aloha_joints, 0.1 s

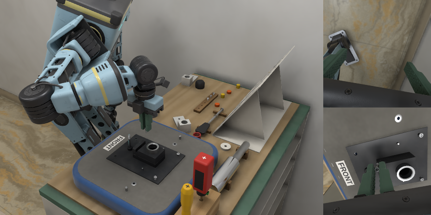R joints 145 103 -114 128 -90 101 -33, 300 -473 1000, 1 1 -100, 86 -51 0, 9. L joints 21 10 -119 21 -3 -16 92, -24 280 340, -4 9 -100, 50 87 6, 110. Torso joints 448. Base. Camera 417 -1365 1648, -6 84 -54, 100 7 0
[0.359, 0.167, -2.072, 0.362, -0.061, -0.285, 1.608, 1.00, 2.527, 1.801, -1.981, 2.234, -1.565, 1.757, -0.572, 0.09, 0.448, 0.000, 0.000, 0.000]

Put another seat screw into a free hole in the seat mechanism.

[0.359, 0.168, -2.069, 0.364, -0.061, -0.285, 1.606, 1.00, 2.410, 1.963, -1.809, 2.268, -1.572, 1.825, -0.703, 0.00, 0.448, 0.000, 0.000, 0.000]
